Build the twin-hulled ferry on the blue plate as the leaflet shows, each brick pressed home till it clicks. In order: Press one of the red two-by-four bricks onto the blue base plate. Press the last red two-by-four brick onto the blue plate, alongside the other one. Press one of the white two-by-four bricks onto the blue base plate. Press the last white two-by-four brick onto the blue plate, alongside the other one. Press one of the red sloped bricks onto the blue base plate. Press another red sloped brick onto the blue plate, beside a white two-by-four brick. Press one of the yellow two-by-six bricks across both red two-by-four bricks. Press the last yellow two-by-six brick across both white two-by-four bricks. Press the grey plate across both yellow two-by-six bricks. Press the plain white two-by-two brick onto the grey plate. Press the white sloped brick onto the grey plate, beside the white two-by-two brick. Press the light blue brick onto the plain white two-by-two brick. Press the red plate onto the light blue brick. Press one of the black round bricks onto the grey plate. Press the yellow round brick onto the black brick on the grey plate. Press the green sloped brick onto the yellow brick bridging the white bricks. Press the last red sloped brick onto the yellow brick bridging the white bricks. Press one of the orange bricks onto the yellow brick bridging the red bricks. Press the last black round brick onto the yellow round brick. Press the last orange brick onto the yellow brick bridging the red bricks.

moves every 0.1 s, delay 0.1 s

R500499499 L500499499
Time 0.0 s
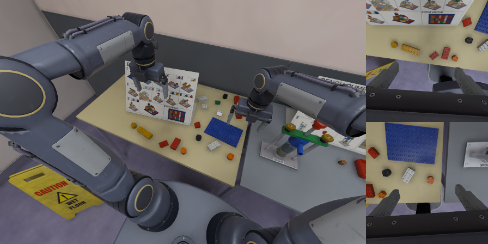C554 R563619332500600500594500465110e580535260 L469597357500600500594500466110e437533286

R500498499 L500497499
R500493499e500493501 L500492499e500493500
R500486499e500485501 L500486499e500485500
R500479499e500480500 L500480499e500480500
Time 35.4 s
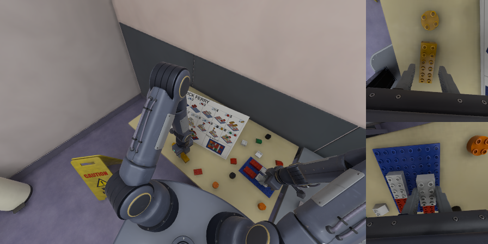C554 R606695298487598514427500432031e609561274 L500697336500600499579500561046e491561328

R499514500
R498506500
R498502500
hold
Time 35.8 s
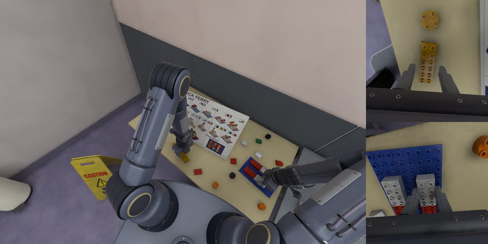C554 R606701299487598514426500433031e613566276 L500697336500600499579500561046e491561328

R500501500
R500501500
R499502500
R499503499499500499500
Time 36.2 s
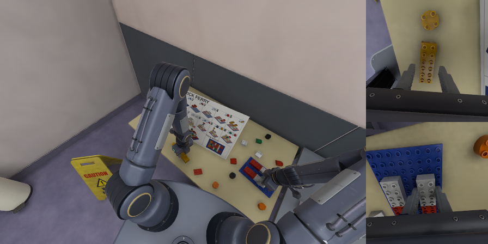C554 R606702299487598514426500433031e613567276 L500697336500600499579500561046e491561328

R499506499
R499509499500500500500
R499511499
R499510499
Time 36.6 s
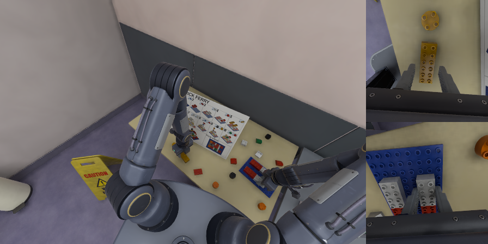C554 R606703299487598514426500433031e614568277 L500697336500600499579500561046e492561329

R499511499
hold
R499510499 L500499500
hold
R499509499
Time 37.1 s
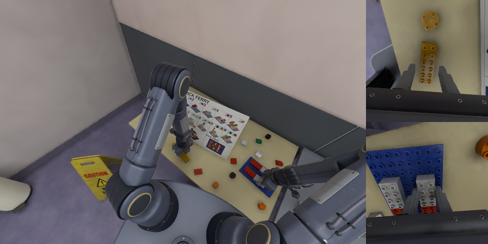C554 R606703299487598514426500433031e614568277 L500697336500600499579500561046e492561329

R499505499
R499501499499500500510
R499500499
hold
hold
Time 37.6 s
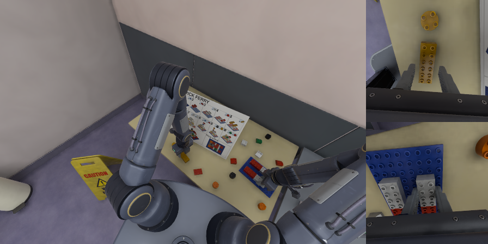C554 R606703299487598514426500433031e613568277 L500697336500600499579500561046e491561328

R499499499
hold
R499497499
R498490500500498500500
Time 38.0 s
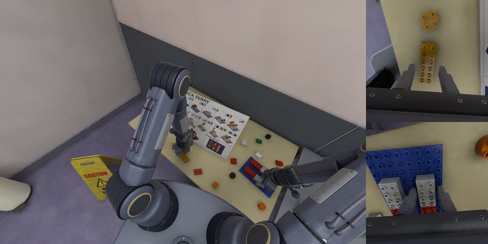C554 R606703299487598513426499433041e613568277 L500697336500600499579500561046e491561328

R496481503500495500500
R487477511500490499500
R478478520501485499505
R470486528500482500500
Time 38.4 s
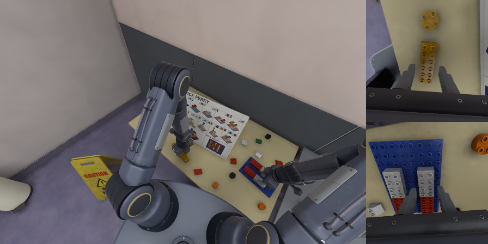C554 R603696301486598512432500427041e607562279 L500697336500600499579500561046e491561329

R466495533500481500500
R464501535500481500500
R464503533500481500500
R468504530500481500500
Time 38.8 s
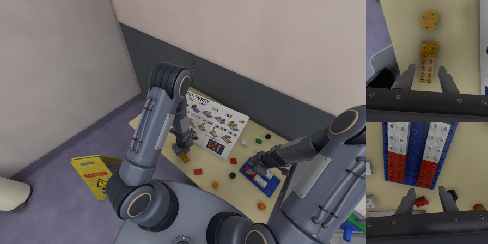C554 R589693315483598508455500411046e593560289 L500697336500600499579500561046e491561328

R473506526501482500500
R482507517501485500500
R489507509500488500500
R495504503
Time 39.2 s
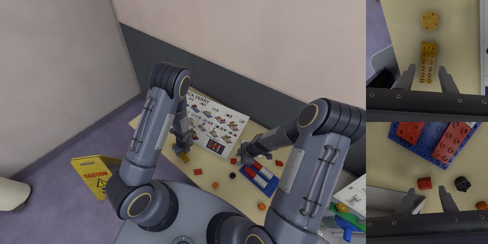C554 R578696326482598504481500402046e584564297 L500697336500600499579500561046e491561328

hold
R500499499501500500500
hold
hold
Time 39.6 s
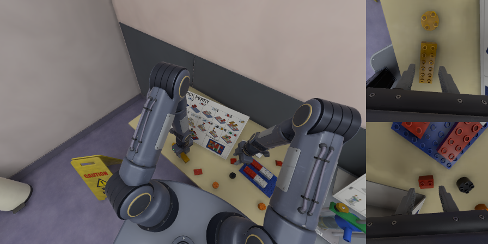C554 R577697327482598503486500401046e583565299 L500697336500600499579500561046e491561328

R500507500500499500500
R500515500
R500516499
R500512499500500501475
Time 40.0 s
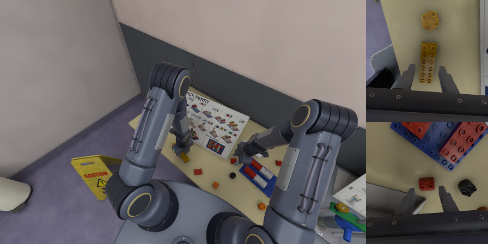C554 R577700327482598503487500401046e584568300 L500697336500600499579500561046e491561328

R500507499
R500503499500500500500
hold
hold
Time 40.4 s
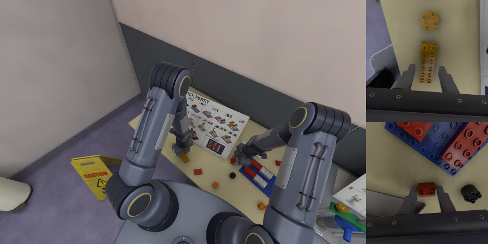C554 R577704327481598502487500401032e585571302 L500697336500600499579500561046e491561328

hold
hold
R500491499500496500500
R502482497500491500500
R508478494500482500500
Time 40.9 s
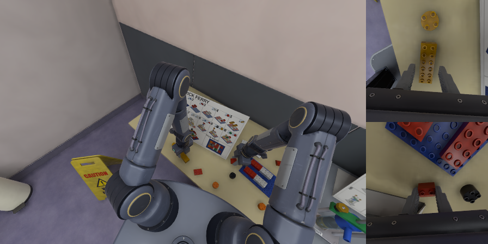C554 R577703327481598502490500401031e585570301 L500697335500600499579500561046e491561328

R513479490500473500500
R518485488500469500500
R521489486500468500500
R522493485500468500500
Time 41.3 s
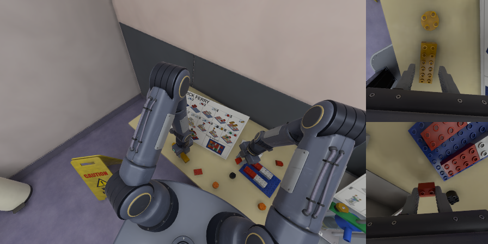C554 R582694323481598495526500404031e588564296 L500697336500600499579500561046e491561328

R523496485499468499500
R524498486499469499500
R524498485500468500500
R524499485500468500500
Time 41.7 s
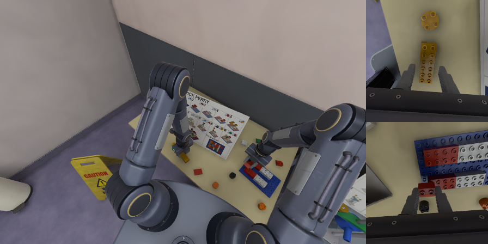C554 R593692317486598487569500428031e594564292 L500697336500600499579500561046e491561328

R524499485500468500500
R524499486500468500500
R525499486500467499500
R524499486500468499500
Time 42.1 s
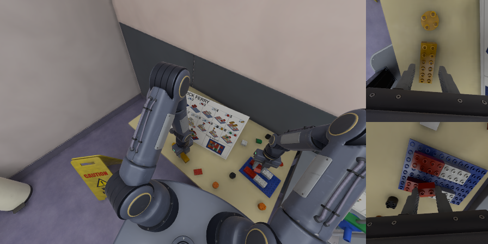C554 R604692311494598482595500469031e599564288 L500697336500600499579500561046e491561328

R524499486500468500500
R524499487500468500500
R524500487500468499500
R525501487500467499500
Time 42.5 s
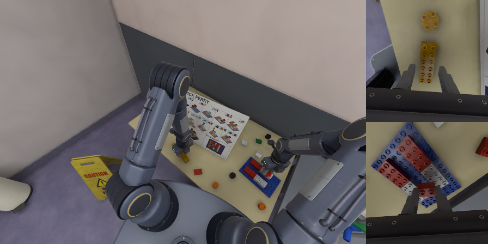C554 R615692306503598481598500517031e604564284 L500697336500600499579500561046e491561328

R523503487500468500500
R517505490500474500500
R512506493500480500500
R506504497500489500500
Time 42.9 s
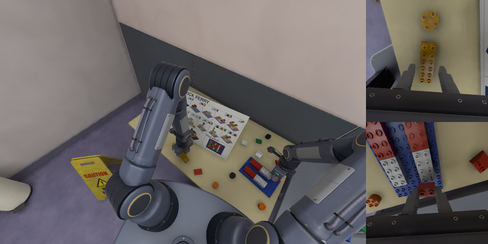C554 R625694301511598485580500560031e608564280 L500697336500600499579500561046e491561328

hold
hold
hold
R498509500
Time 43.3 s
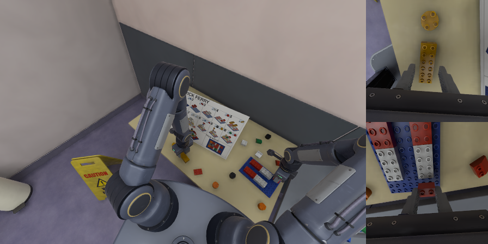C554 R627695300513598486574500567031e609565279 L500697336500600499579500561046e491561328

R498517500
R499513501500500499500
R498505501
R498502500
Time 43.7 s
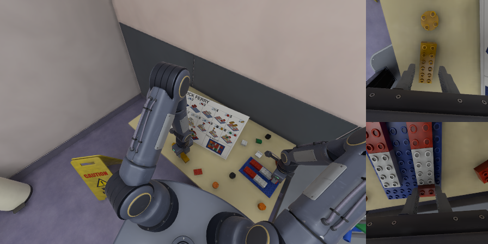C554 R626700301513598486574500567031e609569283 L500697336500600499579500561046e491561328

R499501499
hold
R499501499
R499502500
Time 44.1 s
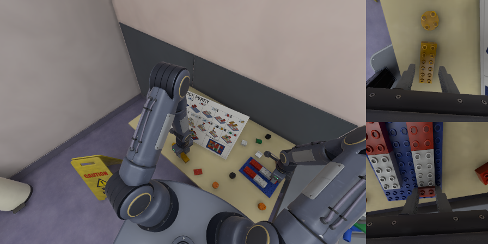C554 R626701301513598486574500567031e609569284 L500697336500600499579500561046e491561328

R499503500
R499505499
R499508499
R499509499
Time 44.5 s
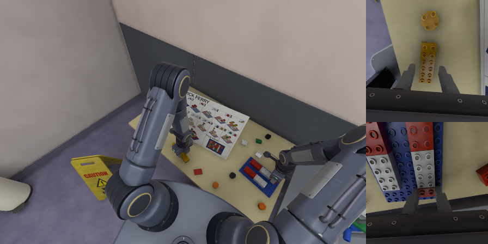C554 R626702301514598486574499567031e609570285 L500697336500600499579500561046e491561329

R499510499
hold
hold
R499505499
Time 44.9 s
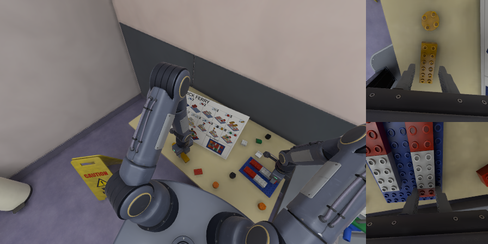C554 R627703301514598486574499567031e610571285 L500697336500600499579500561046e492561329

R499501499501500501510
R499500499
hold
hold
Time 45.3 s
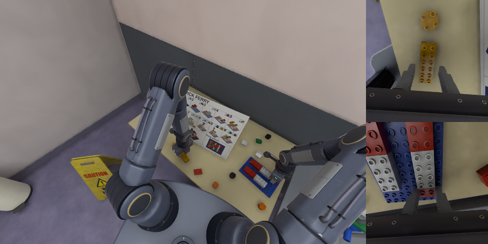C554 R626702301513598486574500567033e609571284 L500697336500600499579500561046e491561328

R499499500
hold
R499497499
R499490499
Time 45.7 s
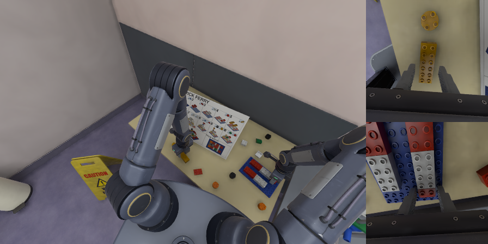C554 R626702301513598486574500567041e610571284 L500697336500600499579500561046e491561328

R500482500500501500500
R502478504501506500500
R506479509502512501505
R514486518503521503500
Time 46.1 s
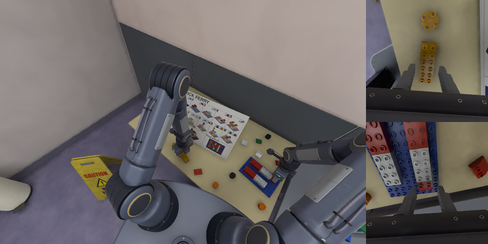C554 R627695302512598487578499563041e609566280 L500697336500600499579500561046e491561328

R521493526505528503500
R524500531506531502500
R524503532506531502500
R522505529506531501500
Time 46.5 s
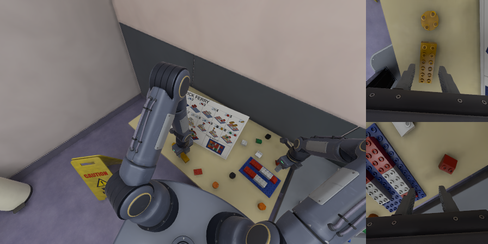C554 R636693314503600491597499525046e614569278 L500697336500600499579500561046e491561328

R519507525506530500500
R514508517506526500500
R508507510505520499500
R503503504503511499500
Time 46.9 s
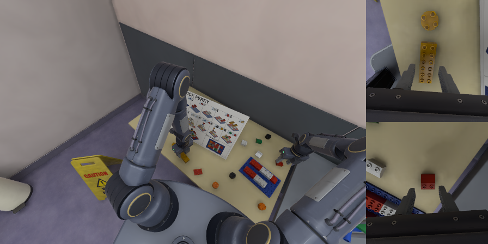C554 R643696323500600498599500483046e617577281 L500697336500600499579500561046e491561328

R499501501
hold
hold
R499507499
R499514500
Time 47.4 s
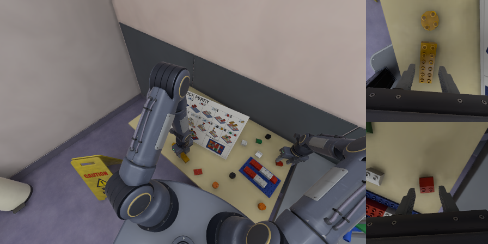C554 R644697324500600500597500477046e617578281 L500697336500600499579500561046e491561328

R499515500
R500512499500500500475
R500507499
R499502499
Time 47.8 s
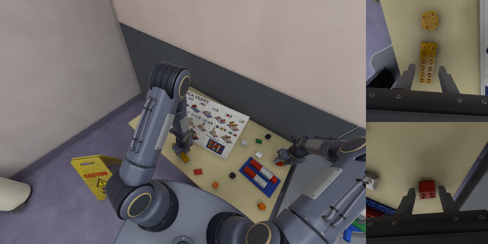C554 R644704324500600500597500477046e618583283 L500697336500600499579500561046e491561328

R499500500
hold
hold
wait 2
R498490498500503500500
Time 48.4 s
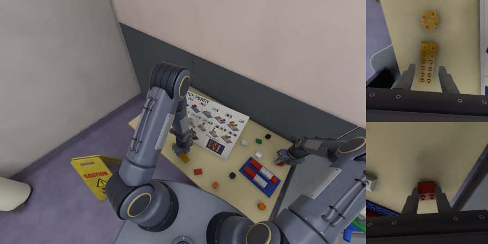C554 R644704325500600500597500477031e618584284 L500697336500600499579500561046e491561328

R497481497500509500500
R493478493500519499500
R489481489500527500500
R487484485500531500500
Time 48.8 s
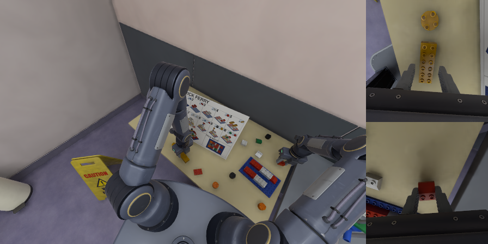C554 R643698323500600500593500463031e616578283 L500697336500600499579500561046e491561328

R485488483500532500500
R483492481500532500500
R483495481500531500500
R483497481500532500500
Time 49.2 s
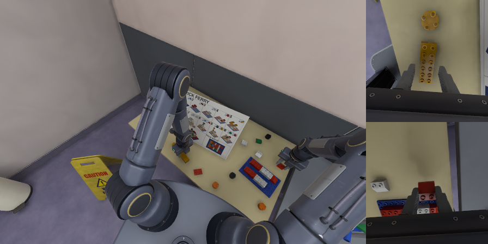C554 R637693316500600500565500424031e610569282 L500697336500600499579500561046e491561328

R482498480500533500500
R482498480500532501500
R482499480500531501500
R483499480500532500500
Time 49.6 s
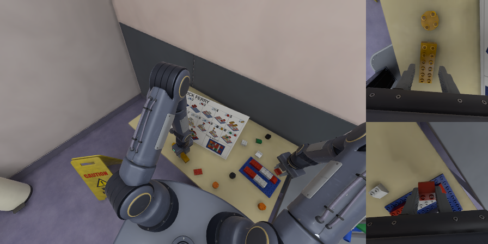C554 R629693307500600500521500402031e605563283 L500697336500600499579500561046e491561328

R482499480499532500500
R482499480499532500500
R482500480500532500500
R483501481500531500500
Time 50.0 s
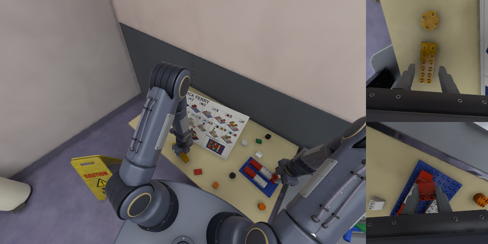C554 R622692299500600499472499404031e600560284 L500697336500600499579500561046e491561328

R484502482500531500500
R486505485500527500500
R490507488500520500500
R494505493500511500500
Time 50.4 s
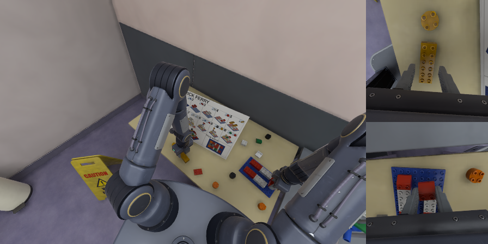C554 R615694291500600500433499426031e598559284 L500697336500600499579500561046e491561328

hold
hold
hold
R500509500 L499507499501500500500
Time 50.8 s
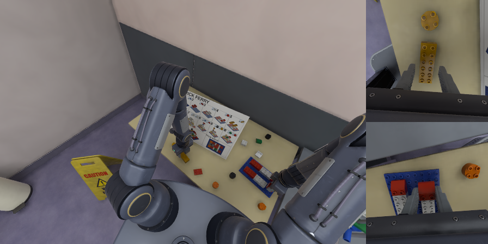C554 R614695290499600500426499433031e599560284 L500697336500600499579500561046e491561328

R501517499501501500500 L499514499
R500514500 L500515499
R498506501 L500512499500500500475
R498502500 L499508499
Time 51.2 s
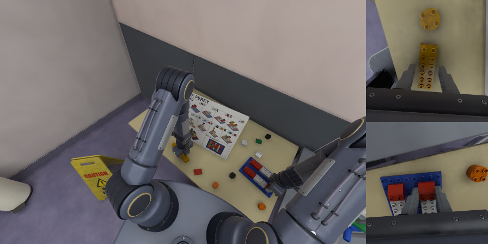C554 R614701290499600500425500433031e603564285 L500702335500600500579500561046e494565330

L499503500
R499501500
R499502500
R500502499
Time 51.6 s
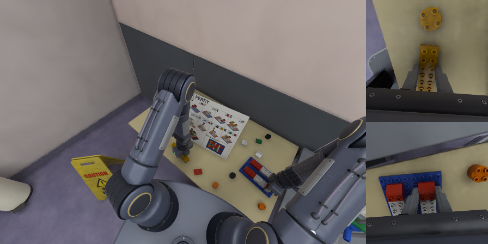C554 R614702290499600500426500433031e604565285 L500704336500600500579500561031e495567331

R500502499
R500505499500500499500
R500508499
R500509499
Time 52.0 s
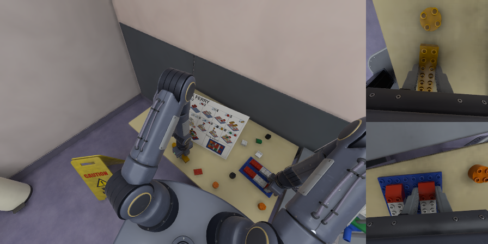C554 R614703290500600501426500433031e604566286 L500704336500600500579500561031e496567331

R500510499
hold
hold
R500510499
hold
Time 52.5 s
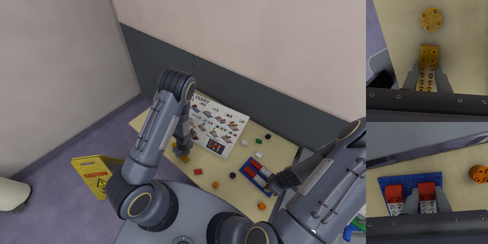C554 R615703291500600501426500433031e605567286 L500704336500600500579500561031e496567332

R500509499
R500504499
R500500499500500500510
R499499499
hold
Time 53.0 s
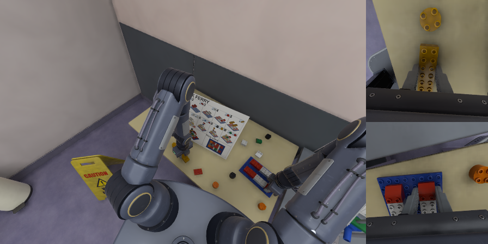C554 R614703290500600501426500433032e604566286 L500704336500600500579500561031e495567331

L499500499
R500497499 L499499499500501500500
R500487499 L501490498500503500500
R499475499 L506481496501505500500
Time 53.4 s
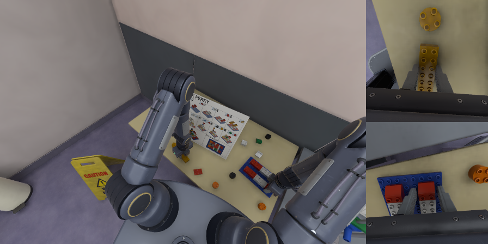C554 R614702290500600500426500433041e604566286 L500703335500600500580500560031e495567331

R499462495500501500500 L519479490501511500500
R499451491500502500505 L532481484500517500500e510485480
R499448488500503500500e467459473 L541486481500519500500
R499446485500504500500e466461467 L546492479500520500500
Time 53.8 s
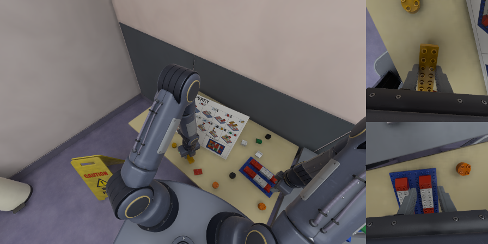C554 R614684288500600501424501435041e594553280 L511695331500600501590500544031e498560324

R499447483499504500500e466465464 L547496478500520500500
R498448484499504500500 L547497478500519500500
R498452485499504500500 L547497480500519500500
R499456486499504500500 L549496481500520499500
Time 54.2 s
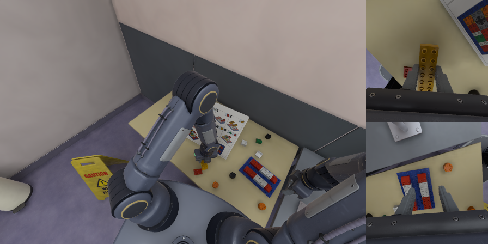C554 R614661281500600501420500439046e580537263 L532693322500600501599500515031e508559315

R499468489499503500500 L549496485499520499500
R499479493500502500500 L551496489499520499500
R500490496 L550497495500519500500
R499496498499501499500 L552497498500520500500
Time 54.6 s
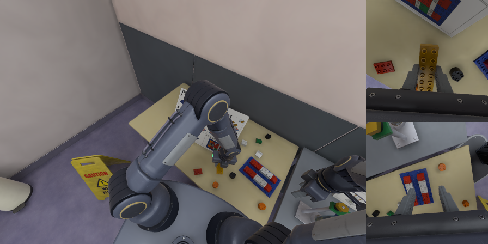C554 R614649277499600501418500443046e573531247 L554691317500600500599500485031e515564312

L551496500500520499500
R499499500500500500500 L551496502500520499500e514526505
R499499499 L552497503500520499500e516531504
L549498503500519499500e519533500
